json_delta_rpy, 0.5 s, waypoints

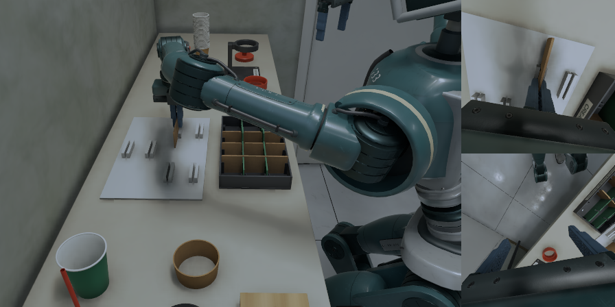R 360 -210 251, 0 0 -100, 0 100 0, 110. L 590 165 34, 0 0 -100, -76 -65 0, 3. Base. Camera -107 754 573, 53 -62 -58, -76 -66 1

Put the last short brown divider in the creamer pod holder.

{"left": {"position": {"x": -9.6, "y": -7.7, "z": 46.1}, "rotation": {"roll": 0.4, "pitch": 0.2, "yaw": 9.8}, "grip": 0.00}, "base": {"forward": -0.1, "left": 0.0, "turn_left": 0.0}}
